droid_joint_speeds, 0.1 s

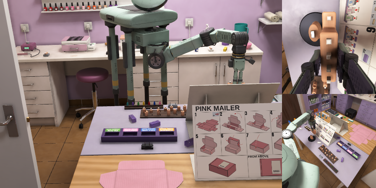R joints -49 115 91 70 66 98 -79, 808 115 190, 0 0 -100, 84 -55 0, 25. Torso joints 600. Base. Camera 1973 -1147 830, -80 47 -38, 52 86 -4

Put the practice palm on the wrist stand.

[-0.19, 0.01, -0.03, 0.15, -0.02, -0.02, -0.01, 1.00, 0.000, 0.000, 0.000, 0.00]
